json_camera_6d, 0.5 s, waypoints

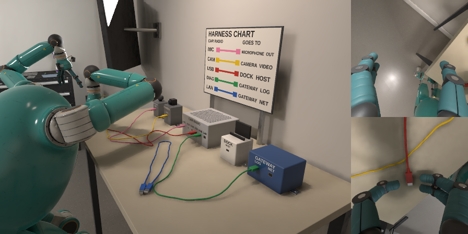R -365 31 1185, 1 95 31, -34 29 -89, 37, tips 0 -27 129, 12 26 131, -12 26 131. L -579 -183 1402, 12 85 52, 89 15 -44, 126, tips 0 75 145, 12 -74 147, -12 -74 147. Base. Camera 432, 0 -95 -31
{"right": {"position": [-0.365, 0.031, 1.185], "rotation": [0.942, 0.099, -0.321, -0.336, 0.294, -0.895], "gripper": 0.037, "thumb": [0.000, -0.027, 0.129], "index": [0.012, 0.026, 0.131], "middle": [-0.012, 0.026, 0.131]}, "left": {"position": [-0.579, -0.183, 1.402], "rotation": [0.448, -0.511, 0.734, 0.887, 0.147, -0.438], "gripper": 0.126, "thumb": [0.000, 0.075, 0.145], "index": [0.012, -0.074, 0.147], "middle": [-0.012, -0.074, 0.147]}, "base": [0.000, 0.000, 0.000]}

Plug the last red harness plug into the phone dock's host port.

{"right": {"position": [-0.358, 0.062, 1.194], "rotation": [0.957, 0.085, -0.276, -0.289, 0.299, -0.910], "gripper": 0.025, "thumb": [0.000, -0.023, 0.129], "index": [0.012, 0.019, 0.130], "middle": [-0.012, 0.019, 0.130]}, "left": {"position": [-0.578, -0.183, 1.402], "rotation": [0.448, -0.511, 0.734, 0.887, 0.148, -0.438], "gripper": 0.126, "thumb": [0.000, 0.075, 0.145], "index": [0.012, -0.074, 0.147], "middle": [-0.012, -0.074, 0.147]}, "base": [0.000, 0.000, 0.000]}
